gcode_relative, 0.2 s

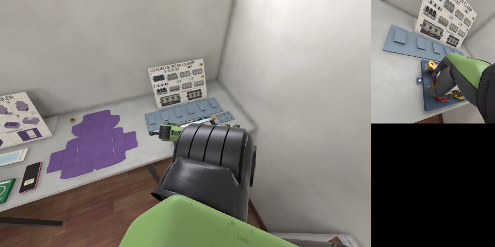R 326 -469 69, 0 1 -100, 19 -98 -1, 20, tips 13 21 124, 15 69 125, 6 43 74, -10 40 66. Base. Head -68 53. Camera 75 -68 803, 23 -56 -79, -93 -37 0

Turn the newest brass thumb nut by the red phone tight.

G91 G1 X-3.0 Y16.3 Z0.8 A1.7 B-0.2 C0.1 S15.5
M100 (thumb) 1.0 0.7 -0.1
M100 (base) 0.3 0.0 0.1
